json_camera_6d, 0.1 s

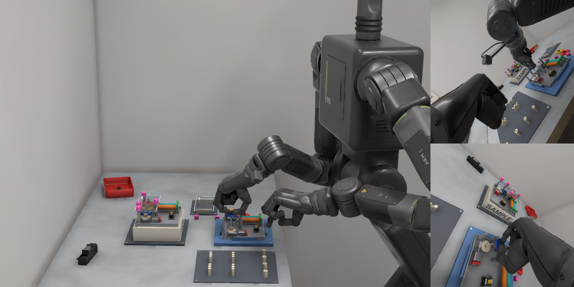R 42 193 1928, -3 92 40, -95 -15 27, 0, tips 18 36 106, 19 55 108, 7 44 65, -10 42 58, -21 41 53. L 134 197 1740, -55 74 38, 70 66 -27, 0, tips 21 -44 80, 17 -48 125, 6 -44 74, -10 -40 66, -22 -39 59. Base. Camera 762, 0 -96 -27
{"right": {"position": [0.042, 0.193, 1.928], "rotation": [-0.301, 0.374, -0.877, -0.953, -0.146, 0.265], "gripper": 0.000, "thumb": [0.018, 0.036, 0.106], "index": [0.019, 0.055, 0.108], "middle": [0.007, 0.044, 0.065], "ring": [-0.010, 0.042, 0.058], "little": [-0.021, 0.041, 0.053]}, "left": {"position": [0.134, 0.197, 1.740], "rotation": [0.450, -0.125, 0.884, 0.705, 0.658, -0.266], "gripper": 0.000, "thumb": [0.021, -0.044, 0.080], "index": [0.017, -0.048, 0.125], "middle": [0.006, -0.044, 0.074], "ring": [-0.010, -0.040, 0.066], "little": [-0.022, -0.039, 0.059]}, "base": [0.000, 0.000, 0.000]}

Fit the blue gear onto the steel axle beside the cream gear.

{"right": {"position": [0.042, 0.193, 1.928], "rotation": [-0.301, 0.373, -0.878, -0.953, -0.146, 0.265], "gripper": 0.000, "thumb": [0.018, 0.039, 0.105], "index": [0.020, 0.051, 0.106], "middle": [0.007, 0.044, 0.065], "ring": [-0.010, 0.042, 0.058], "little": [-0.021, 0.041, 0.053]}, "left": {"position": [0.134, 0.197, 1.740], "rotation": [0.450, -0.124, 0.884, 0.705, 0.658, -0.267], "gripper": 0.000, "thumb": [0.021, -0.044, 0.080], "index": [0.017, -0.048, 0.125], "middle": [0.006, -0.044, 0.074], "ring": [-0.010, -0.040, 0.066], "little": [-0.022, -0.039, 0.059]}, "base": [0.000, 0.000, 0.000]}
